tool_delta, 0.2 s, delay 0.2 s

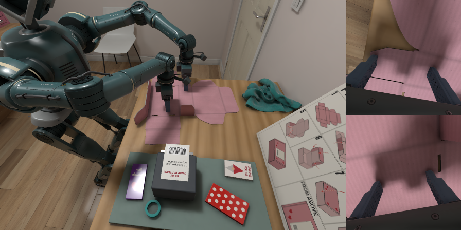R -33 520 547, 0 100 2, 5 2 -100, 76. L 55 524 703, 0 100 0, 0 0 -100, 87. Base. Camera 539, -1 74 67, 100 2 0

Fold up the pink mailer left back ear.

R498501516500500501500 L501502508500499501501 B500500500
